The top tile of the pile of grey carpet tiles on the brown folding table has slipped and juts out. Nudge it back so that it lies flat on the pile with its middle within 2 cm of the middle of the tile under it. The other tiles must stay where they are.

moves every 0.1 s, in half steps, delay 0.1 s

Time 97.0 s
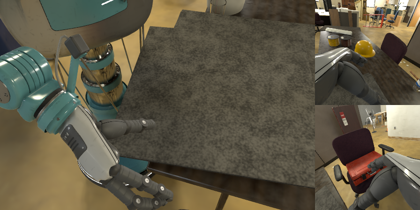C550 R494586295578560518518507402096t515488623i521606624m504606625e386578332 L576550396563570466456495410096t515512623i521394624m504394625e558478442

hold
R485514513497496505500
R461536534493490513500
R443552550491486519500
R437554555491486520500
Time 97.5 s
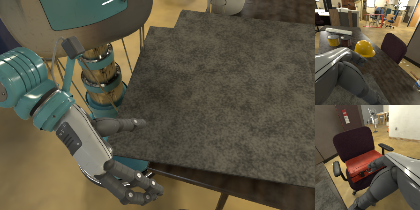C550 R489591299574565519522505403096t515488623i521606624m504606625e382579333 L576550396563570466456495410096t515512623i521394624m504394625e558478442

R440554553491486520500
R440556553491486519500
R442560554491486519500e442492519
R442562552491484520500
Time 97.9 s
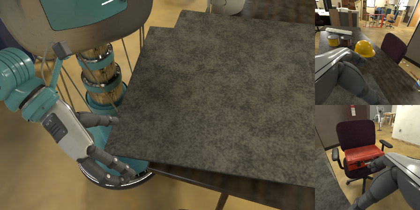C550 R475603310562576521531502405096t515488623i521606624m504606625e369579338 L576550396563570466456495410096t515512623i521394624m504394625e558478442

R449568547490484522500
R458574545488484524500
R473570537489484522500
R486560523491486519500
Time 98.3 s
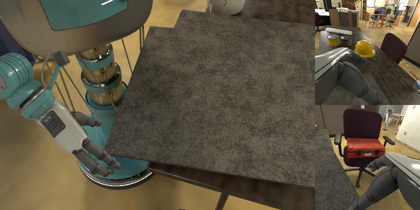C550 R465618320546586521541500409096t515488623i521606624m504606625e360578342 L576550396563570466456495410096t515512623i521394624m504394625e558478442

R497540512495492511500
R499518504499496506500
hold
hold
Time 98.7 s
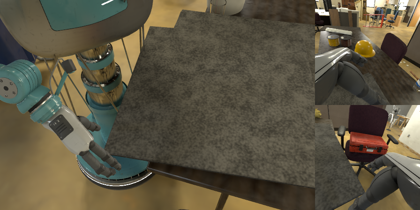C550 R463625322539590520546500411096t515488623i521606624m504606625e360580344 L576550396563570466456495410096t515512623i521394624m504394625e558478442

R500500500
R501504502
R506522508
R513536515
R521536524
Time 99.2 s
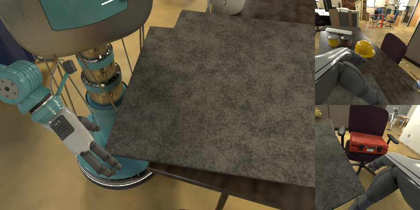C550 R464627323539590520546500411096t515488623i521606624m504606625e361580344 L576550396563570466456495410096t515512623i521394624m504394625e558478442

R525524531
R528512536e525520516
R528504538e525518514
R526500539500502500500e524520518
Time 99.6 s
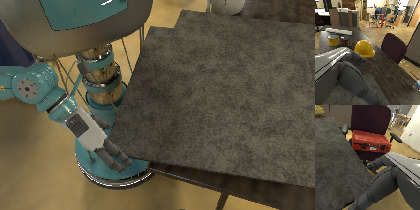C550 R469632330539590520546500411096t515488623i521606624m504606625e367586349 L576550397563570466456495410096t515512623i521394624m504394625e558478442

R527500543500504498500e523522524
R531500551500504498500t503500500
R530498548t504500500i503496502
R528500548502502500500i504495502
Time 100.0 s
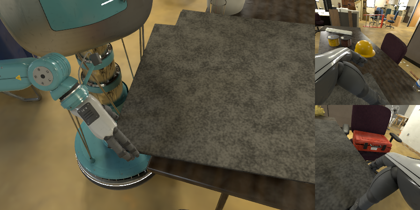C550 R473632336540590518543499410096t513487623i519609623m504606625e370589353 L576550396563570466456495410096t515512623i521394624m504394625e558478442

R528500548502502500500t504500500
R530498548500502500500t504501501i504494503
R532498553500502498500i505492503
R530498548500502498500t504501501
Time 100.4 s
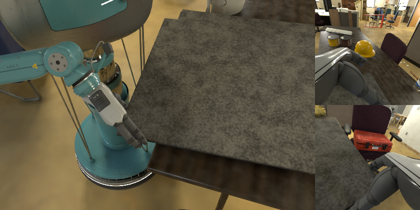C550 R478632345540590517541500409096t514487622i520609623m504606625e375593359 L576550396563570466456495410096t515512623i521394624m504394625e558478442

R528500548502502499500i504494502
R526500545502502500500t502503501i503495502
R528500548502502500500t502504502e529510525
R527500543i503496501
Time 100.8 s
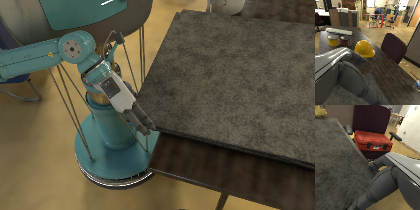C550 R483632353541590516537500407096t516485622i521605625m504606625e381597366 L576550396563570466456495410096t515512623i521394624m504394625e558478442

R522500536500500500500t501505501
R518500529
R513500522502500499500t500505501
R509500514i502497501
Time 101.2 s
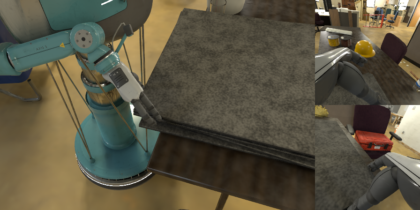C550 R487632360541590515535499406096t516486622i522605624m504606625e385598370 L576550396563570466456495410096t515512623i521394624m504394625e558478442

R505500512t501505502
Rt501505502
hold
Rt501506501
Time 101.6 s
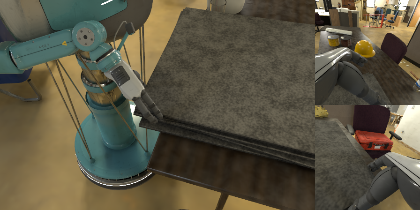C550 R487632361541590515534500406096t515487623i521605624m504606625e386598371 L576550396563570466456495410096t515512623i521394624m504394625e558478442

Ri502497501
R486490488
R461472466t501506501
R441450453i501499500e447484456
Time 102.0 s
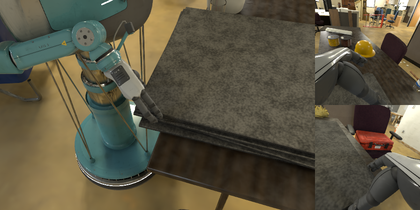C550 R487631361541590516535500406096t516490623i522603625m504606625e385598371 L576550396563570466456495410096t515512623i521394624m504394625e558478442

R436434460t499498500i499505498e447482456
R443422474t499495500i498507498e459482465
R448414483
R459420490
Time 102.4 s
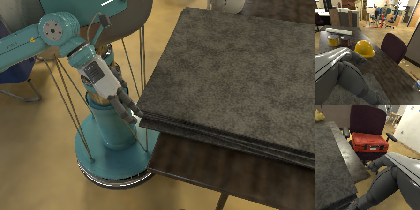C550 R473616352542590516536500407096t515489623i522602625m504606625e373594362 L576550396563570466456495410096t515512623i521394624m504394625e558478442

R468436494500500502500
R480460499
hold
hold
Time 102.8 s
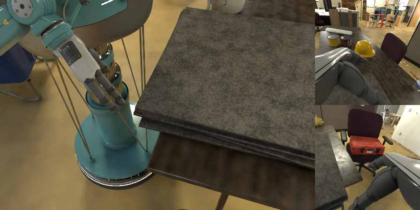C550 R468605351541590516536500407096t515488623i521605625m504606625e372593360 L576550396563570466456495410096t515512623i521394624m504394625e558478442

R500500498
hold
hold
hold
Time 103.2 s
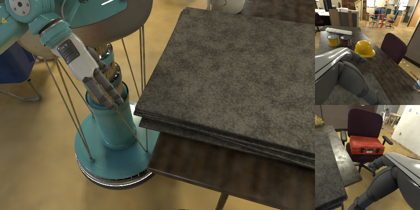C550 R467605351541590516536500407096t515488623i521605625m504606625e372593360 L576550396563570466456495410096t515512623i521394624m504394625e558478442

hold
hold
hold
hold
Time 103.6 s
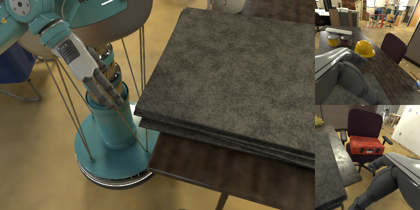C550 R467605351541590516536500407096t515488623i521605625m504606625e372593360 L576550396563570466456495410096t515512623i521394624m504394625e558478442

done
